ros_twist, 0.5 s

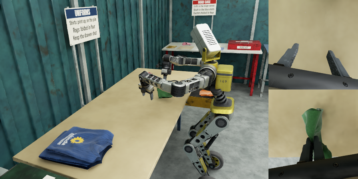R 395 48 978, 6 21 -98, 3 -98 -21, 5. L 453 297 950, 5 -41 -91, -93 30 -19, 70. Base. Camera -102 1711 1620, 40 -84 -37, -91 -41 -5

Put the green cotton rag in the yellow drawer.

right_twist: {linear: {x: -0.038, y: -0.097, z: 0.006}, angular: {x: 0.13, y: 0.00, z: 0.02}}
right_gripper: {position: 0.007}
left_twist: {linear: {x: 0.000, y: 0.000, z: 0.000}, angular: {x: 0.00, y: 0.00, z: 0.00}}
left_gripper: {position: 0.070}
cmd_vel: {linear: {x: 0.000, y: 0.000}, angular: {z: 0.000}}
